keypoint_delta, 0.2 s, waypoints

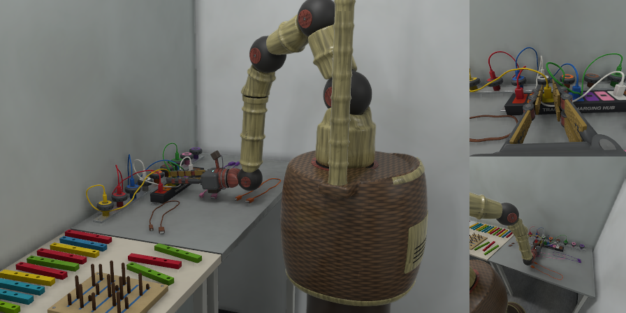R -208 678 2066, -92 12 36, 36 -1 93, 23. Base. Camera 734, 0 28 96, 100 0 0

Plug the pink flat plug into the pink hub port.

R510500495500500500500500500 B500500500
